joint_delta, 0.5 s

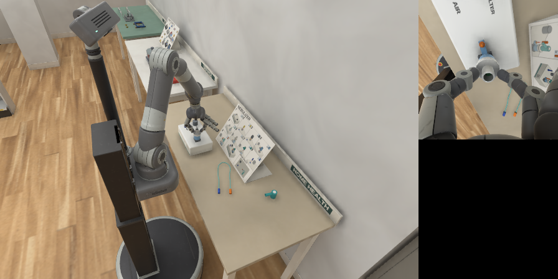R joints -44 22 2 120 -17 43 58, 388 324 169, 5 -2 -100, 95 -31 5, 32, tips 0 -28 175, 30 123 159, 0 27 178, -30 125 157. Torso joints 847. Base. Camera 0 -812 1169, 29 69 -67, 93 -36 3

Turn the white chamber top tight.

R495501497501494497507491t500505500i500502498m500495500r500500500
